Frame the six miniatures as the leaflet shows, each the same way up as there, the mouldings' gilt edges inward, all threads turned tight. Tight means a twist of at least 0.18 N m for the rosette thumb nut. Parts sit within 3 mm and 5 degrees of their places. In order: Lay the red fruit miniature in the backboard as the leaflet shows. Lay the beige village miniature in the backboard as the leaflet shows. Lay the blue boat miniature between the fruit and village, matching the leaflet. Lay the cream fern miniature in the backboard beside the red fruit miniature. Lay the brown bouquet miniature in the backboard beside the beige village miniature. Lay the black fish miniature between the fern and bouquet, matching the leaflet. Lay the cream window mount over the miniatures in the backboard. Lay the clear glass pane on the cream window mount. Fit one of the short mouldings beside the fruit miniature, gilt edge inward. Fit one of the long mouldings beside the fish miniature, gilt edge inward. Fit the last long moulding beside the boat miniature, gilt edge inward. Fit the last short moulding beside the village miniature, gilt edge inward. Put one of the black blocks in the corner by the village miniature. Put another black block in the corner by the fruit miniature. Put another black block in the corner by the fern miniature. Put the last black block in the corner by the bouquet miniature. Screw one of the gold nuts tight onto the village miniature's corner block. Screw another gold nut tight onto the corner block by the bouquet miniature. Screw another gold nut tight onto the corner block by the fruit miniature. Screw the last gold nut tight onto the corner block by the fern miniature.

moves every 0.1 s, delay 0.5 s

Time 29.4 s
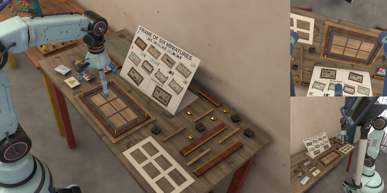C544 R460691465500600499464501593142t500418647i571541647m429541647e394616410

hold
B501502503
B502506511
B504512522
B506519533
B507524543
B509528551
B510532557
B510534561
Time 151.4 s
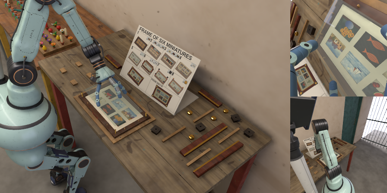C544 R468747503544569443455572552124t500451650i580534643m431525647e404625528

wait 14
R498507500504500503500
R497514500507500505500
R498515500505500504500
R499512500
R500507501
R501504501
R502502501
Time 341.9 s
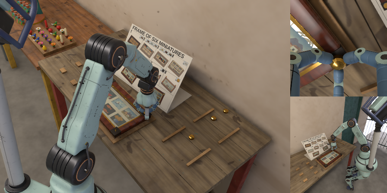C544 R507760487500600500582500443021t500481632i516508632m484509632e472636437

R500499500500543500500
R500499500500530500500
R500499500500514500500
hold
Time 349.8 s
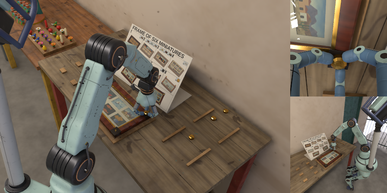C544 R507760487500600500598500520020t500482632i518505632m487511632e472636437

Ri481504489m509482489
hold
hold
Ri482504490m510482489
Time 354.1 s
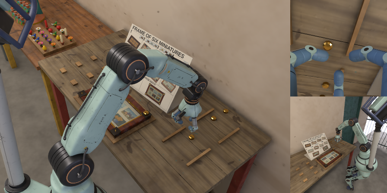C544 R553750460499600501458499591038t500473633i524514633m477514632e490639425

hold
R500512500
R501523501
R502523501
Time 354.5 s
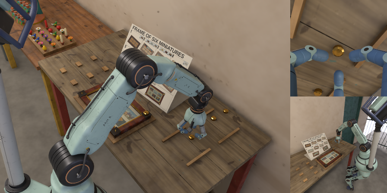C544 R557759457500600500440499580038t500473633i524514633m477514632e496643426

R501517500
R500511500
R500507500
R500504500
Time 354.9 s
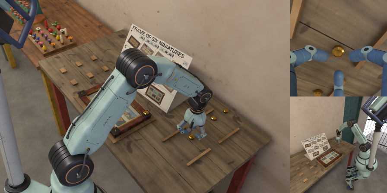C544 R557761457500600500440500580038t500473633i524514633m477514632e496644427

R500502500
hold
hold
Rt500505500i496497500m504498500
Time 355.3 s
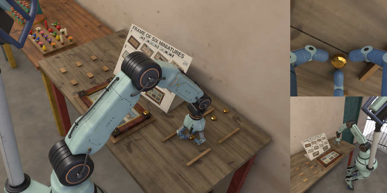C544 R558769458500600500440499580038t500473633i524514633m477514632e500648429

hold
Rt500505500i496497500m504497500
Rt500503500i496498500m504497500
Ri496498500m504497500
Rt500503500i496498500m504498500
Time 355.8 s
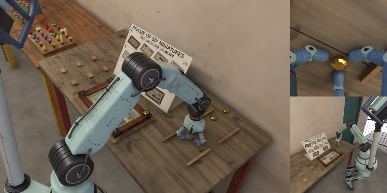C544 R558770458500600500440500580038t500473633i524514633m477513632e500649429

Rt500503500i496498500m504498500
Rt500501500i500501500m500501500
Rt500500499i497499498m503499498
Rt500502498i495497497m505497497
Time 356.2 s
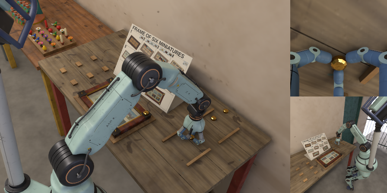C544 R558770458500600500440500580026t500479632i519510632m482510633e500649429

hold
hold
R500490500
R498480500499499500500i496498498
R486474500499494500500
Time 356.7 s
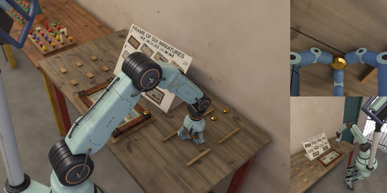C544 R558770458500600501440500580023t500480632i517510632m483510633e500649429

R472474500500488500500
R458481500500482500500
R448490500500478500500
R445494500500477500500
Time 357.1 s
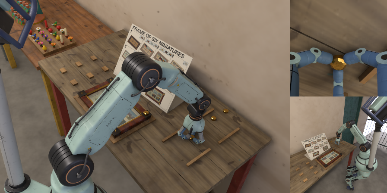C544 R558769458500600500440500580021t500480632i516509632m484508632e499648429

R444494501500477501500
R443494501500477501500
R443494500499476501500
R444494500499477501500
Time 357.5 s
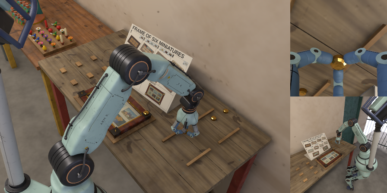C544 R546758458500600500427500569021t500480632i516509632m484508632e489638426

R444494501500477501500
R444495500500477501500
R444495500500477501500
R446494501500477501500
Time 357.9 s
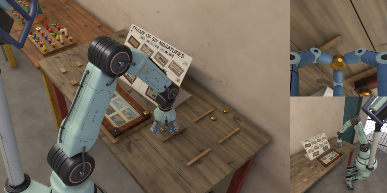C544 R522756459501600500408500540021t500480632i516509632m484508632e475629423

R449494501500478501500
R459496501500483501500
R472498501500489501500
R485499501500494501500
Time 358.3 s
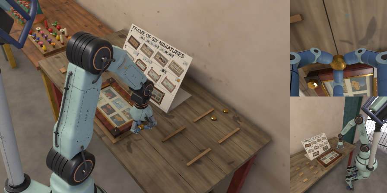C544 R497754459501600500400501505021t500480632i516509632m484508632e462623418

hold
hold
R501500500500500501500
hold
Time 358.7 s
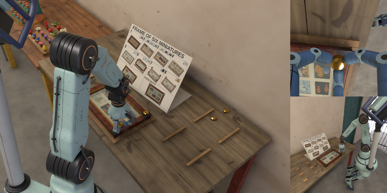C544 R476751460501600500403501474021t500480632i516509632m484508632e454620412

hold
R499508500
R499515501
R499517501
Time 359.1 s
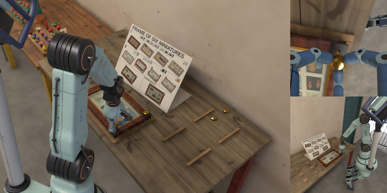C544 R472751460501600500405500469021t500480632i516509632m484508632e453619411

R499515500
R499510500
R500506500
hold
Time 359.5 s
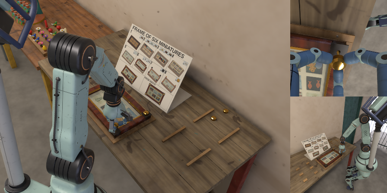C544 R472752460500600500405500469021t500480632i516509632m484508632e453620412

hold
hold
R500502500500513500500t500503499i495497498m505498498
R500502500499528500500i494497497m505497498
